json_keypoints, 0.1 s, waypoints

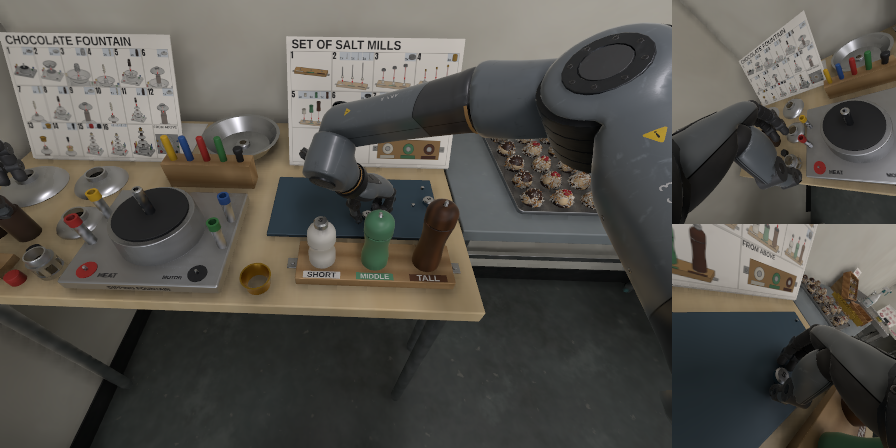R 607 -71 887, 1 -1 -100, 53 -85 2, 32, tips 17 22 124, 26 71 125, 6 71 124, -13 40 66. L 443 444 1106, 0 1 -100, -89 -46 0, 56, tips 17 -10 124, 27 -83 125, 6 -83 124, -13 -40 66. Base. Head 0 49. Camera 127 0 1394, 66 0 -75, 0 -100 0
{"right": {"points": [605.9, -68.8, 1006.6, 592.9, -48.5, 886.2, 620.3, -92.6, 887.0], "thumb": [16.7, 22.4, 123.5], "index": [25.7, 71.1, 124.8], "middle": [5.6, 70.7, 124.4], "ring": [-13.1, 40.5, 66.3]}, "left": {"points": [442.6, 443.2, 1225.8, 409.1, 427.1, 1105.6, 476.2, 461.8, 1106.0], "thumb": [16.6, -10.5, 123.7], "index": [26.8, -82.5, 124.8], "middle": [5.6, -82.6, 124.3], "ring": [-13.1, -39.9, 66.2]}, "base": [0.0, 0.0, 0.000], "head": [0.000, 0.849]}

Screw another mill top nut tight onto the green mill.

{"right": {"points": [606.4, -68.3, 1004.4, 594.3, -50.1, 884.0, 619.9, -91.2, 884.9], "thumb": [16.7, 25.7, 123.5], "index": [25.7, 68.0, 124.8], "middle": [5.6, 67.7, 124.4], "ring": [-13.3, 40.5, 65.5]}, "left": {"points": [443.6, 444.3, 1225.5, 409.8, 426.8, 1105.4, 478.0, 461.8, 1105.6], "thumb": [16.6, -10.1, 123.7], "index": [27.2, -82.0, 124.7], "middle": [5.6, -83.3, 124.4], "ring": [-13.3, -40.3, 65.7]}, "base": [0.0, 0.0, 0.001]}
